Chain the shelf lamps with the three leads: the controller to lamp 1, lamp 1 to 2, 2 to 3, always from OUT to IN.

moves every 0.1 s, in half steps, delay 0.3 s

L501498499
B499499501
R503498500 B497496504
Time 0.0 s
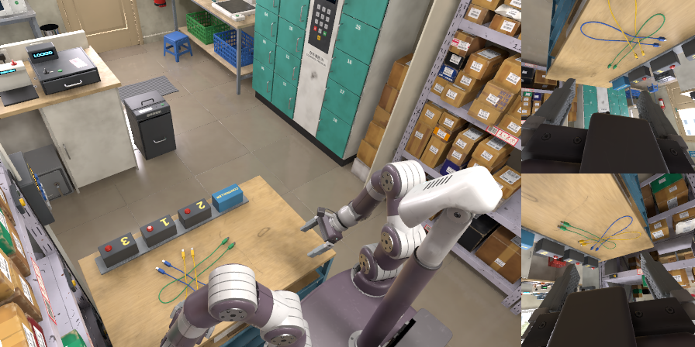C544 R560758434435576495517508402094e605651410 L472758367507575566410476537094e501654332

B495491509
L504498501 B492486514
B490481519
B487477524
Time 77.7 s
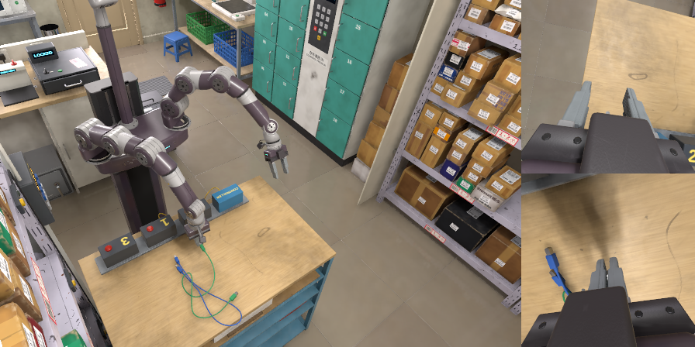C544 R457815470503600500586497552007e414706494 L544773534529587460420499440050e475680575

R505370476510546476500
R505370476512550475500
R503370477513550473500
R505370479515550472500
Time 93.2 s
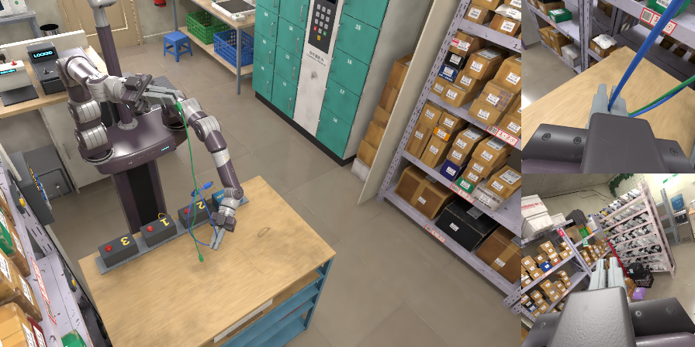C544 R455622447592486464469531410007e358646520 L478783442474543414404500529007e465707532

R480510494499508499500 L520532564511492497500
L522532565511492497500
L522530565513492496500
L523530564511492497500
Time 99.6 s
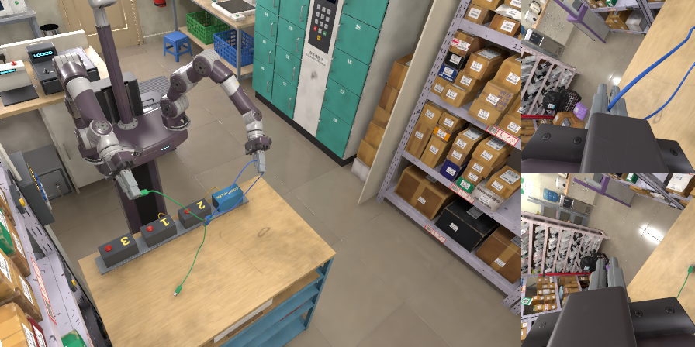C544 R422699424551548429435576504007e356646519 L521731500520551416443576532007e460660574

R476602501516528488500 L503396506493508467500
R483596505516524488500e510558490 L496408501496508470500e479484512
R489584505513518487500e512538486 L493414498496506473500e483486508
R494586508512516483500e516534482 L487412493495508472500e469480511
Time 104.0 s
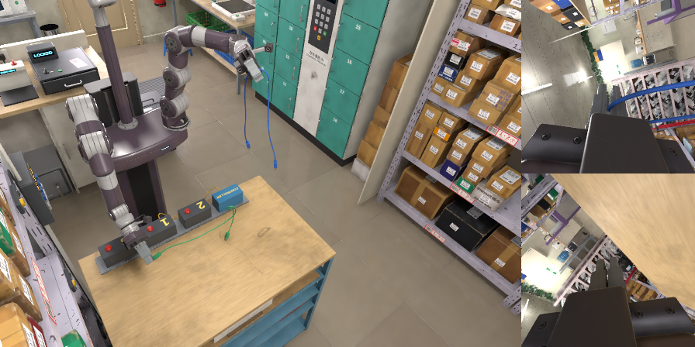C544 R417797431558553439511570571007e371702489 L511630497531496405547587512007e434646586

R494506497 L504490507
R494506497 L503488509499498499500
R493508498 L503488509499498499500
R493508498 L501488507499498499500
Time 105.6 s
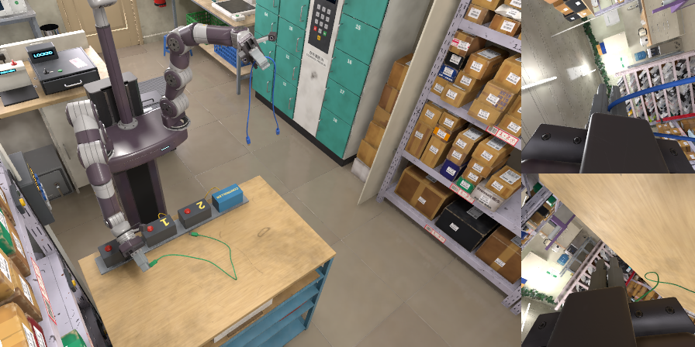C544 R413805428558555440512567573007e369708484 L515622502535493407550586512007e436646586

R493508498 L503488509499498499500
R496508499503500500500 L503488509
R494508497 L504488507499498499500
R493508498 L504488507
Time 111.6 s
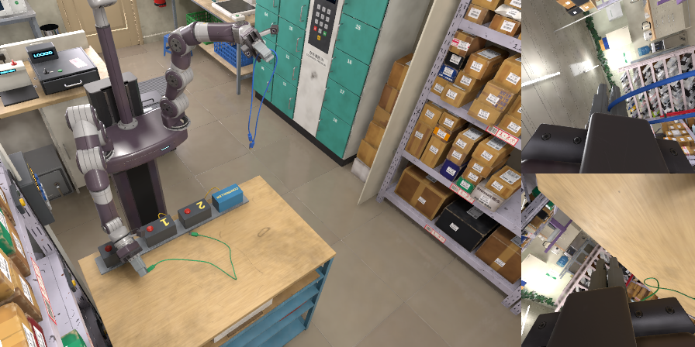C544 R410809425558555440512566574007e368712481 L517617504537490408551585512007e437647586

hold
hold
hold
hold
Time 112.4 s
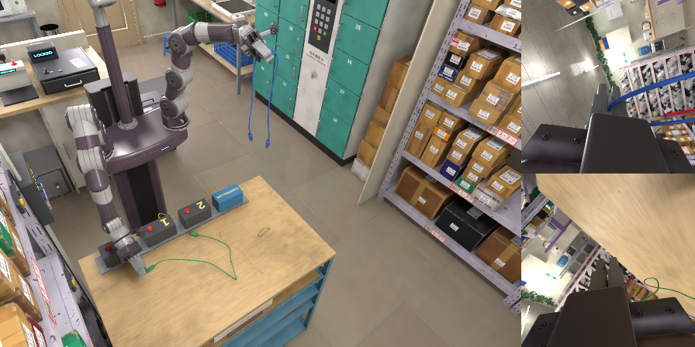C544 R410809425558555440512566574007e368712481 L517617504537490408551585512007e437647586

hold
hold
hold
hold
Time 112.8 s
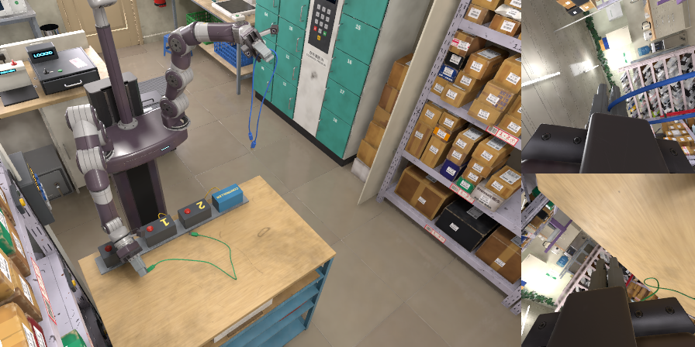C544 R410809425558555440512566574007e368712481 L517617504537490408551585512007e437647586

hold
hold
hold
hold
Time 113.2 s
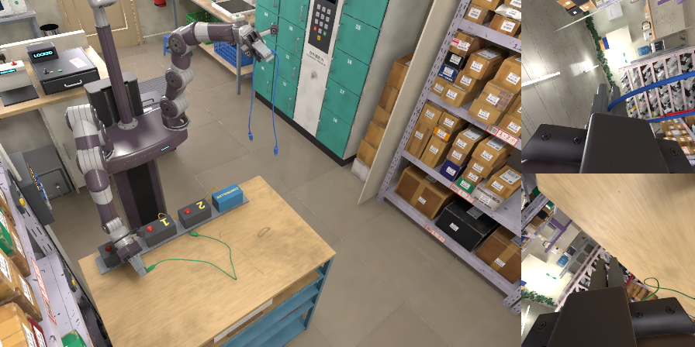C544 R410809425558555440512566574007e368712481 L517617504537490408551585512007e437647586

hold
hold
hold
hold
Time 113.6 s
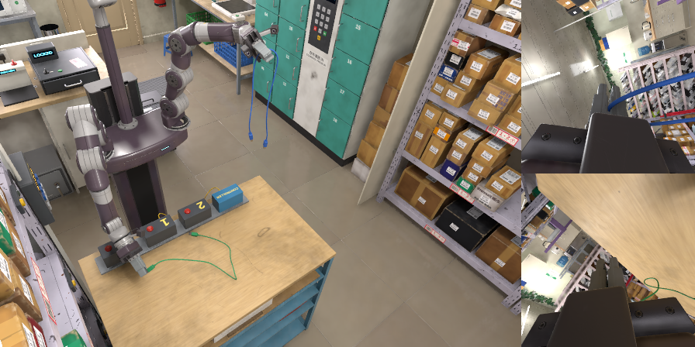C544 R410809425558555440512566574007e368712481 L517617504537490408551585512007e437647586

hold
hold
hold
hold
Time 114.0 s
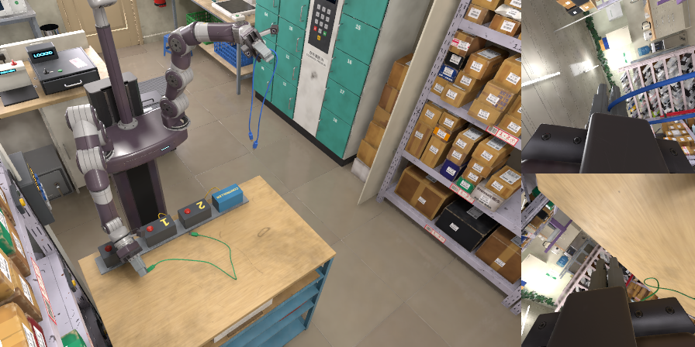C544 R410809425558555440512566574007e368712481 L517617504537490408551585512007e437647586

hold
hold
hold
hold
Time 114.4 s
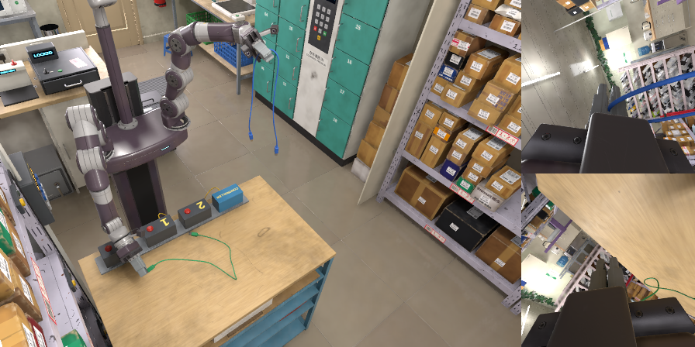C544 R410809425558555440512566574007e368712481 L517617504537490408551585512007e437647586

hold
hold
hold
hold
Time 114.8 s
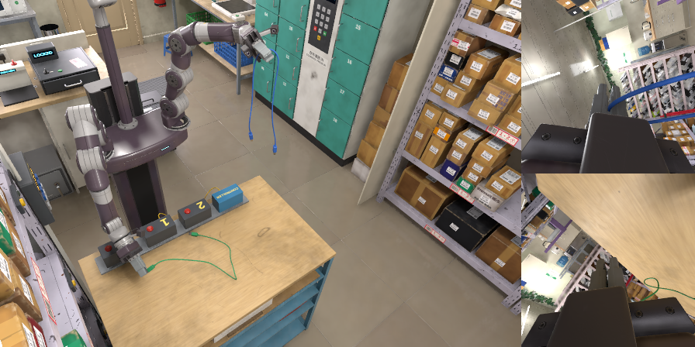C544 R410809425558555440512566574007e368712481 L517617504537490408551585512007e437647586

hold
hold
hold
hold
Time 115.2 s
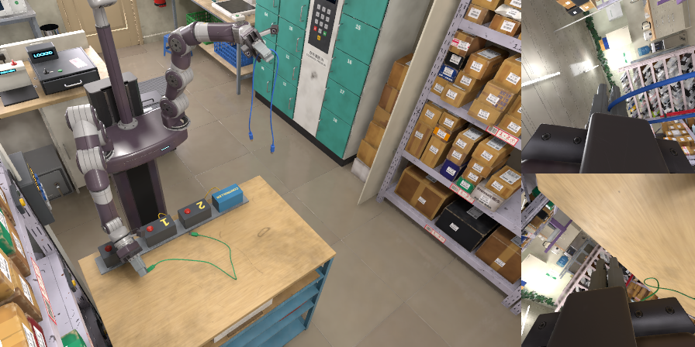C544 R410809425558555440512566574007e368712481 L517617504537490408551585512007e437647586

hold
hold
hold
hold
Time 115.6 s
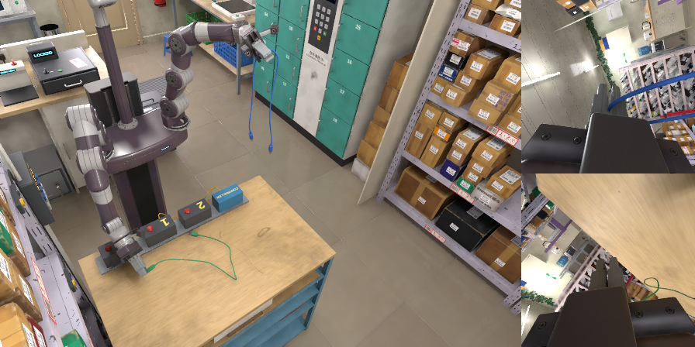C544 R410809425558555440512566574007e368712481 L517617504537490408551585512007e437647586

hold
hold
hold
hold
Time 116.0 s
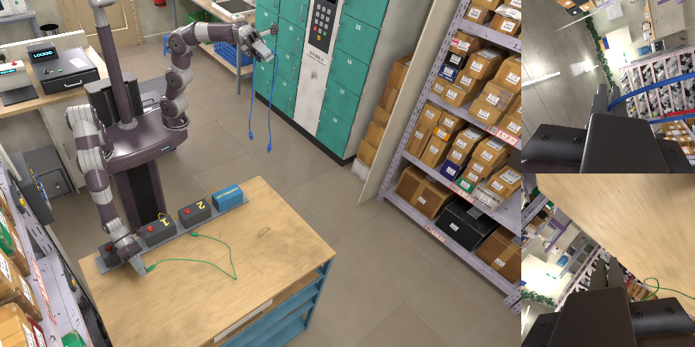C544 R410809425558555440512566574007e368712481 L517617504537490408551585512007e437647586

hold
hold
hold
hold
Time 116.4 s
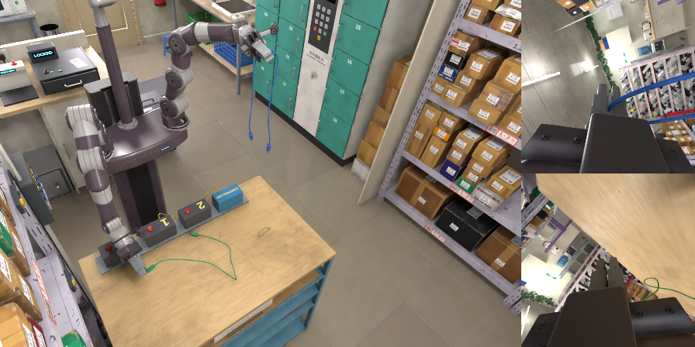C544 R410809425558555440512566574007e368712481 L517617504537490408551585512007e437647586

hold
hold
hold
hold
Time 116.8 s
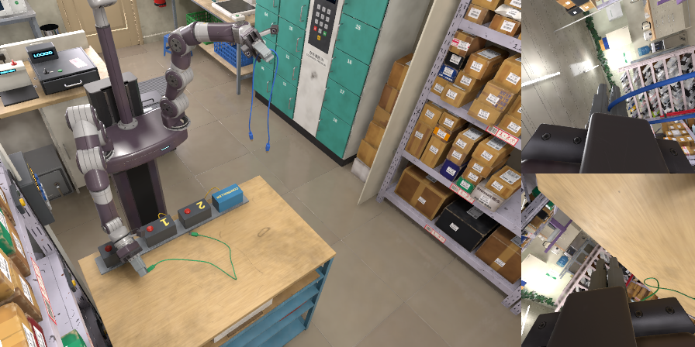C544 R410809425558555440512566574007e368712481 L517617504537490408551585512007e437647586

hold
hold
hold
hold
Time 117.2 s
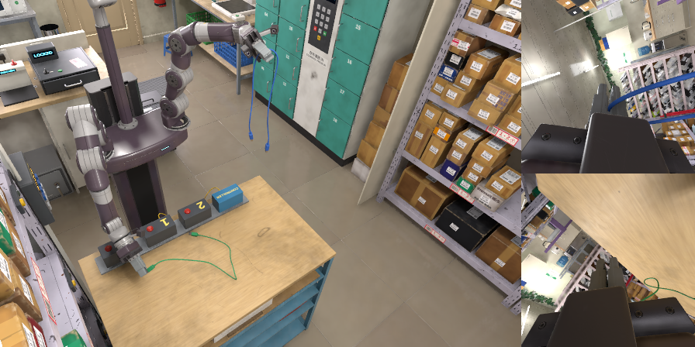C544 R410809425558555440512566574007e368712481 L517617504537490408551585512007e437647586

hold
R506480506496500504500 L506530492501500510500
R511460511490500507500 L516564482504500518500
R520442517486500511500 L523584478505500526500
R525432520483500514500 L524592476507500527500
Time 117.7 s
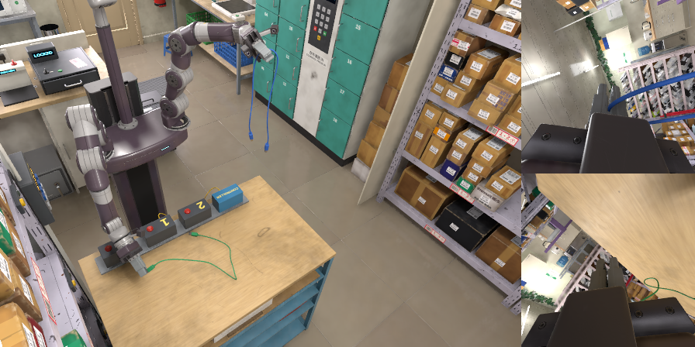C544 R411808425558555440512567573007e368711482 L518620504537491408549586512007e437647585

R528424520480500517500 L524594476507500527500
R527424519479500515500 L524594474507500527500
R527422519479502515500 L524594474505498528500
R527422519479502515500 L523594472504498527500
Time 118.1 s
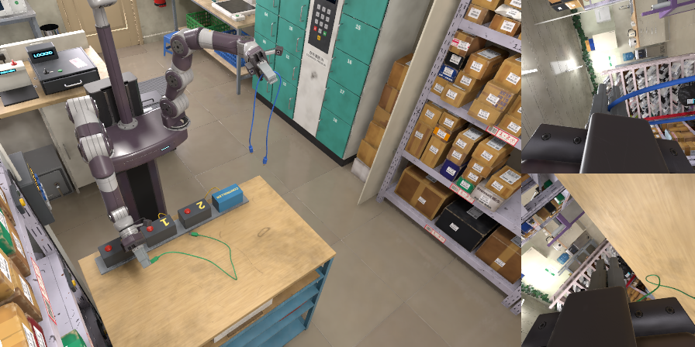C544 R417792430551552432503578563007e372700490 L524641497538504408530594516007e441648583

R527422519479500515500 L522594473504496527500
R527422519479500515500 L523594475505496526500
R527422519480500514500 L523592475502496525500
R525422520480500514500 L524592474502494525500
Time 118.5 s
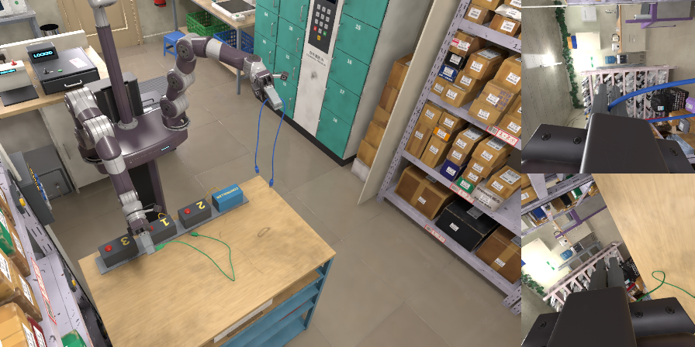C544 R422776434545547424495586550007e375689500 L530662491538514409510598519007e447651578

R527420519479500515500 L523592472501494524500
R527420519477500514500 L522592473501494524500
R527420519480500514500 L523592475501492524500
R525420520480502514500 L523592475502492523500
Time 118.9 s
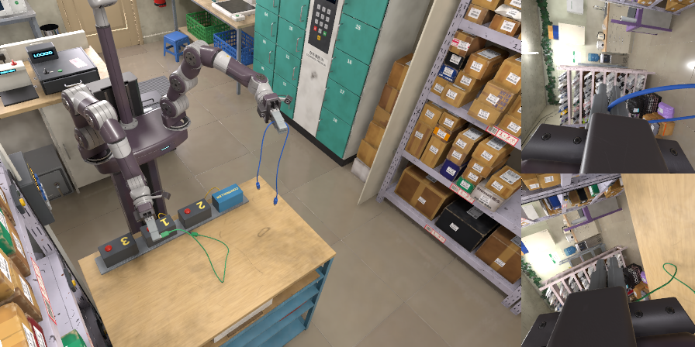C544 R427762438541541419486591539007e376680509 L535679486538521410493598521007e455656573

R527418522480502514500 L520590478502492523500
R527420522481500515500 L517590483502492523500
R525422520481500515500 L513590490502492523500
R524420522483500514500 L509588497501492521500
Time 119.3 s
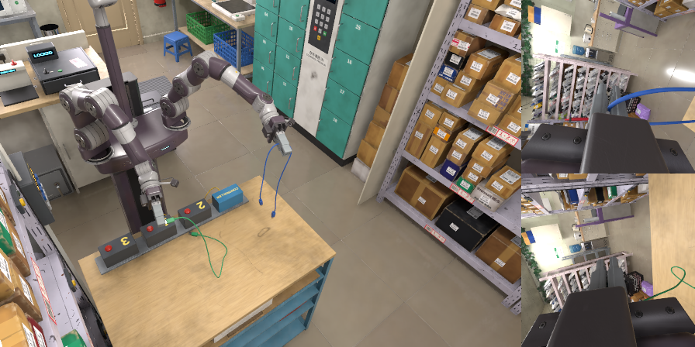C544 R433745442537533413477594525007e376672515 L541699480538529412476595521007e463663566

R524420522483500514500 L504586504503492520500
R524420522484502515500 L498586510504492521500
R525420523484502515500 L496580515504492521500
R525420523484500515500 L494578520505492520500
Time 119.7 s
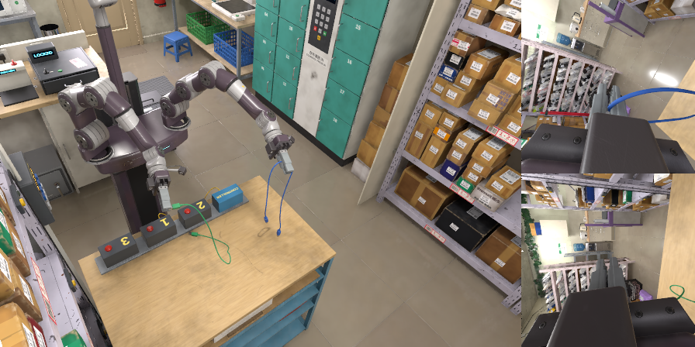C544 R439729447533526409466593514007e375666520 L544718478538537415460589521007e468670562

R525422523486498517500 L491576522505492520500
R524422522487500515500 L490576524505492520500
R524422522487500515500 L488574525505492520500
R524422522487500515500 L488574525505492520500
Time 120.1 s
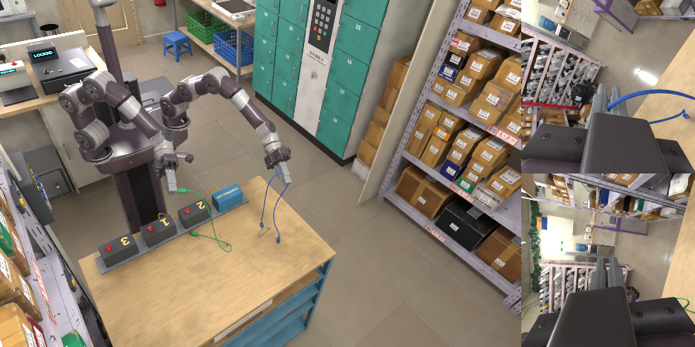C544 R445713451530520407455589504007e374661524 L543736482536545418445581520007e472675561

R522422520488498517500 L487576529505492520500
R519422520488498517500 L485574534505492520500
R517420520488500517500 L484574541507492521500
R512422519490500515500 L484574546507490521500
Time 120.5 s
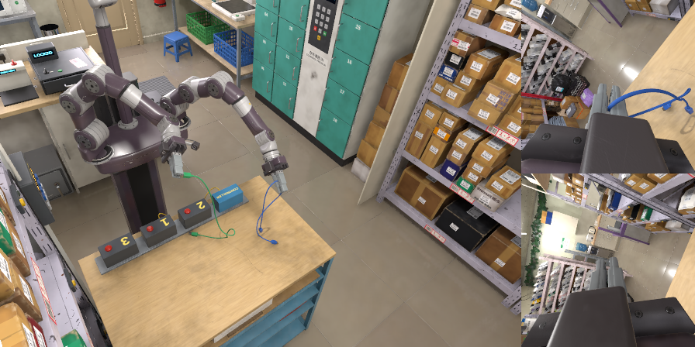C544 R450697456528515405445583497007e374657526 L542752487534553422433571520007e475679561

R511422517490500515500 L481572552507490521500
R510424516490500515500 L478572560508490523500
R507424516490500515500 L476568568508488523500
R505424514491500514500 L475566572508486523500
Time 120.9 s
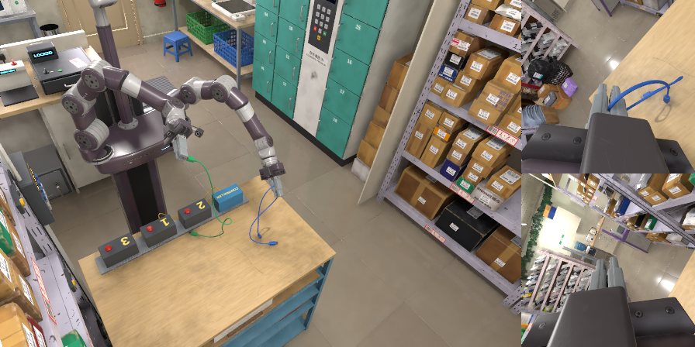C544 R454678460527511404434574490007e373654528 L538770498529562427420557517007e479684562

R503426514491498514500 L475564575510486521500
R500426511490498515500 L475562577508486520500
R497426511490500515500 L472562577507486521500
R497428511493500515500 L473562576507486521500
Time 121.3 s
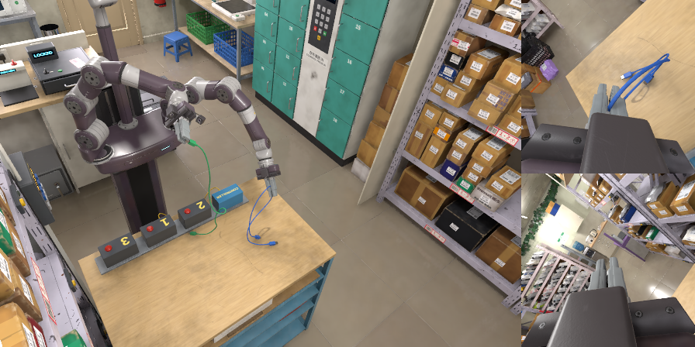C544 R456665463526509404427567486007e373652529 L535783512526570433411544512007e482687567

R497428511491500514500 L475562575507486521500
R498428510491498514500 L476560573507484518500
R498426510490498515500 L475558575507484518500
R496426510490498515500 L475556575507484518500
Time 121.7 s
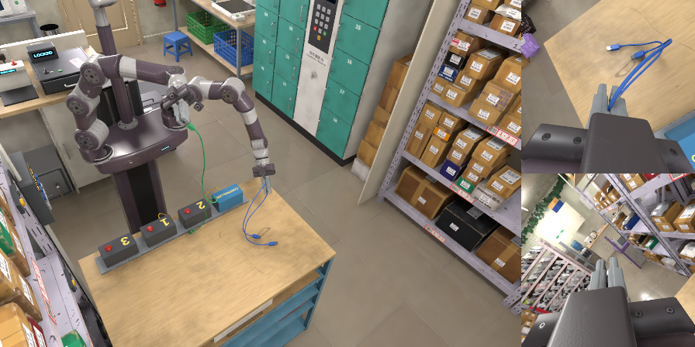C544 R456650465525506403420557482007e373651530 L530797528521576439405530504007e487692573

R496426510490498513500 L476556573507484518500
R497428511490498513500 L478554572507484516500
R497428511488498514500 L478554572505484514500
R498432510487498513500 L476554570505484514500
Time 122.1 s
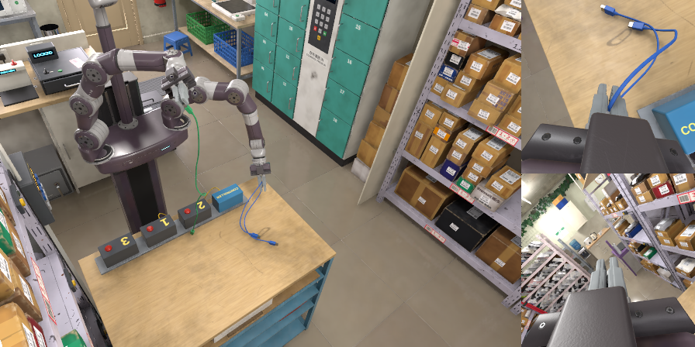C544 R456635467526502403414546478007e375650530 L525810543517581444402516494007e491698581

R497446508490498510500 L476552570505482514500
R497460506493500507500 L478550569505482514500
R494478503 L479544562504486513500
L484536549504488510500
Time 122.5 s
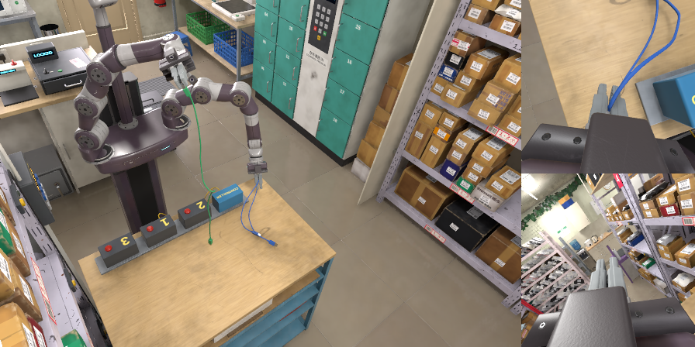C544 R457621469527498404410536474007e378651531 L521821559514585449402506483007e494706589

R494498500 L490520527
L494504508
L496498501
hold
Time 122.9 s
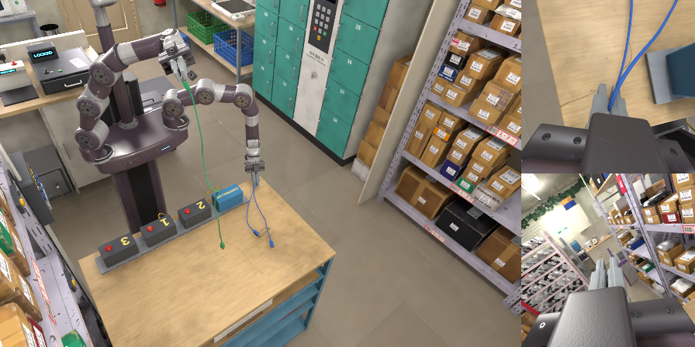C544 R457619470527497404410534474007e379652531 L518829569512587452403499474007e496712596

hold
hold
R493498501
hold
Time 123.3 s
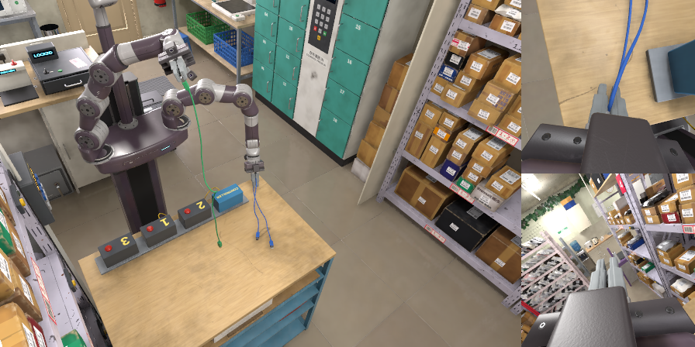C544 R457619470527497404410534474007e380652531 L518830569512587452403500474007e496712596

R492498500
hold
hold
R496498501
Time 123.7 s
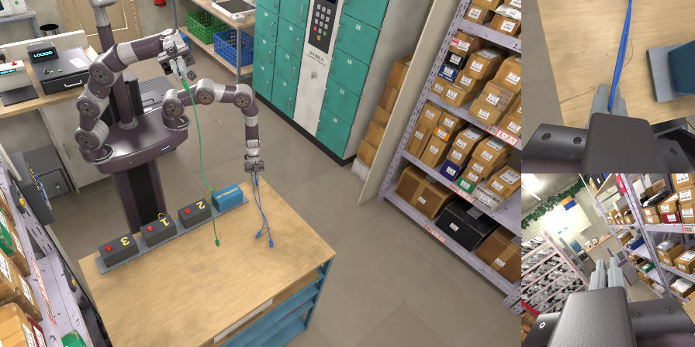C544 R456619470527497404410534474007e379651531 L518830569512587452403500474007e496712596

hold
hold
hold
hold
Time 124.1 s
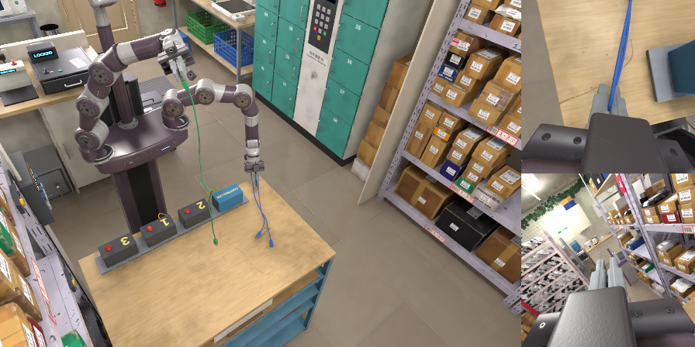C544 R456619470527497404410534474007e379651531 L518830569512587452403500474007e496712596

hold
hold
hold
hold
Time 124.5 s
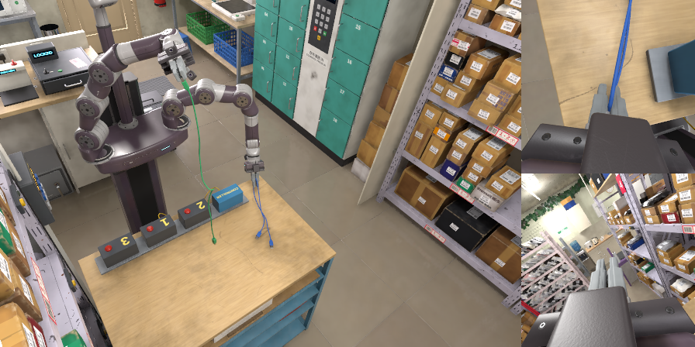C544 R456619470527497404410534474007e379651531 L518830569512587452403500474007e496712596

hold
hold
hold
hold
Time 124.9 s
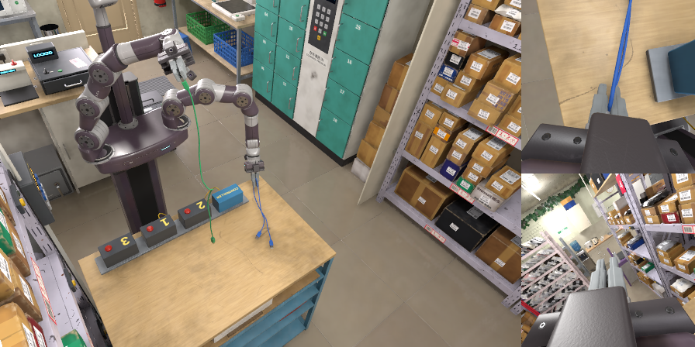C544 R456619470527497404410534474007e379651531 L518830569512587452403500474007e496712596

hold
hold
hold
hold
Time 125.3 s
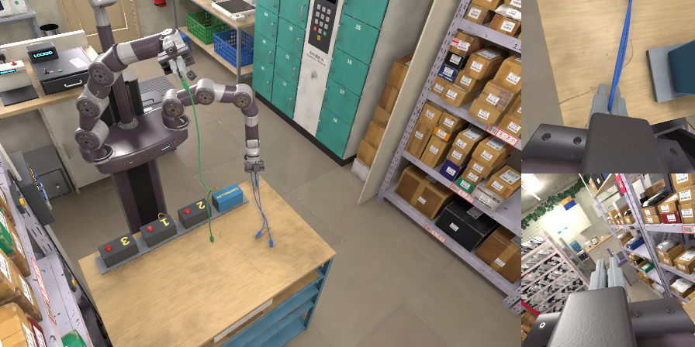C544 R456619470527497404410534474007e379651531 L518830569512587452403500474007e496712596

hold
hold
hold
hold
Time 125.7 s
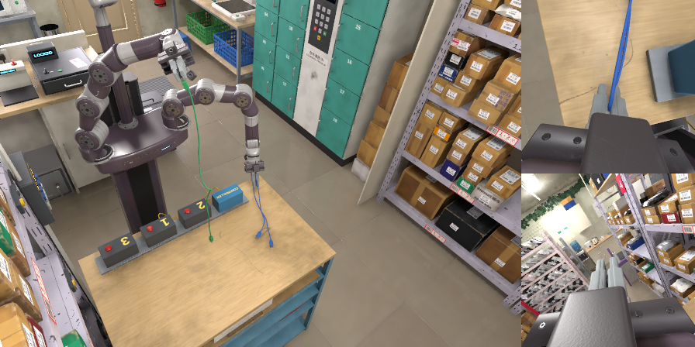C544 R456619470527497404410534474007e379651531 L518830569512587452403500474007e496712596

hold
hold
hold
hold
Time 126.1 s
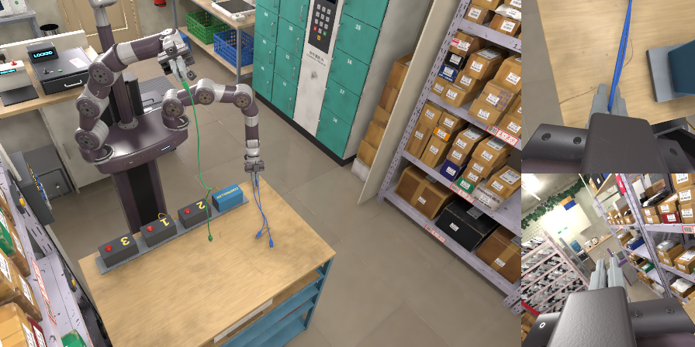C544 R456619470527497404410534474007e379651531 L518830569512587452403500474007e496712596

hold
hold
hold
hold
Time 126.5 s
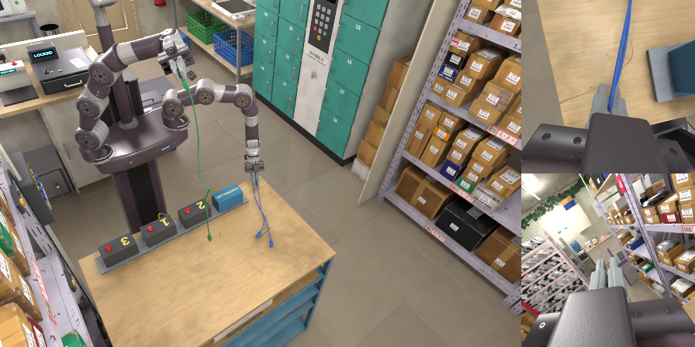C544 R456619470527497404410534474007e379651531 L518830569512587452403500474007e496712596

hold
hold
hold
hold
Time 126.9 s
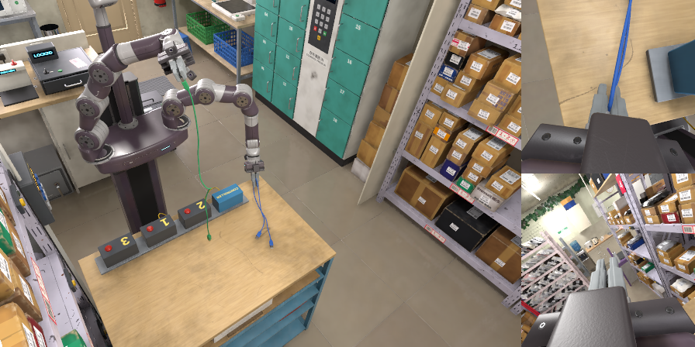C544 R456619470527497404410534474007e379651531 L518830569512587452403500474007e496712596

hold
hold
hold
hold
